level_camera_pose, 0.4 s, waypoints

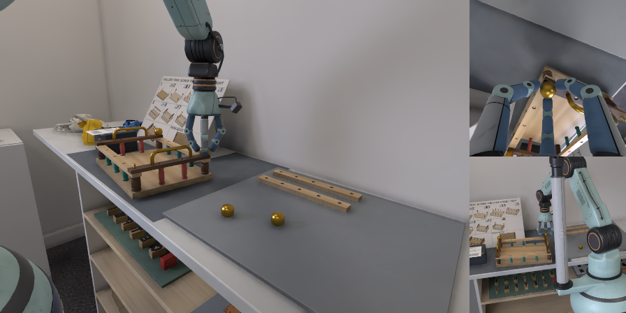R -75 193 695, 0 100 0, -81 0 -58, 30, tips 0 -23 147, 20 12 147, -20 12 147. Base. Camera 284, 1 30 96, 100 -3 0
R481548424500600500419500442030t500500500i500500500m500500500 B500500500

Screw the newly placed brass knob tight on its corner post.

R481548424500600500418500442019t500505500i496497500m506497500
